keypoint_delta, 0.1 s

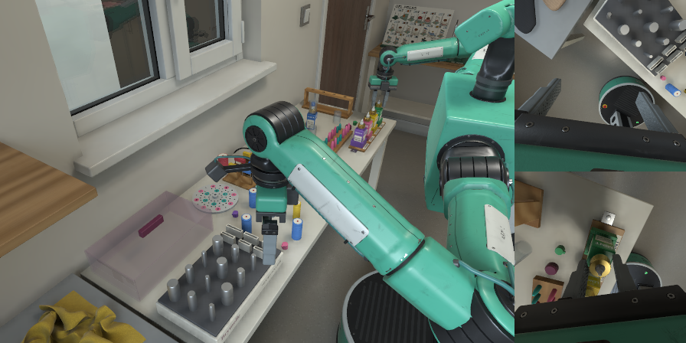R 534 679 1522, -1 100 -1, 100 1 -6, 36. L 21 468 490, -2 100 -1, 3 1 100, 110. Base. Camera 783, 0 56 83, 100 0 0

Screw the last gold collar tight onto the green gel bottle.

R500500501505499473496500524 L500500500 B500500500
